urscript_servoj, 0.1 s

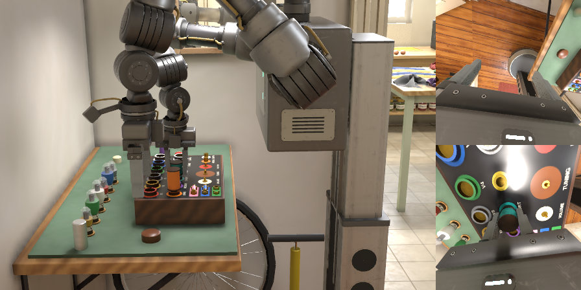R joints 98 19 -115 135 -69 -10 -68, 357 -157 113, 0 0 -100, -100 0 0, 35. L joints 141 -14 137 134 37 18 162, 387 359 274, 0 0 -100, 0 -100 0, 110. Torso joints 802. Base. Camera 247 1381 644, 0 -96 -29, -100 1 -2
servoj([1.7140, 0.3378, -2.0050, 2.3525, -1.1973, -0.1721, -1.1874]) # right
rq_move(175) # right
servoj([2.4590, -0.2374, 2.3842, 2.3321, 0.6388, 0.3213, 2.8299]) # left
rq_move(0) # left
set_torso([0.802])
set_base([0.000, 0.000, 0.0000])

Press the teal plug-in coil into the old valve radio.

servoj([1.6881, 0.3416, -2.0154, 2.3326, -1.1914, -0.1935, -1.2120]) # right
rq_move(198) # right
servoj([2.4578, -0.2389, 2.3868, 2.3253, 0.6395, 0.3269, 2.8370]) # left
set_torso([0.801])
set_base([0.000, 0.000, -0.0005])
